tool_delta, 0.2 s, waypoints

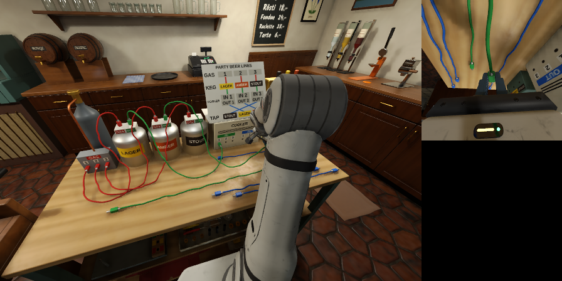R 296 474 601, 42 87 27, -55 0 84, 15. Base. Camera 1396, 0 60 80, 100 0 0

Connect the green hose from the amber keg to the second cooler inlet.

R517528476485500474485 B500500500
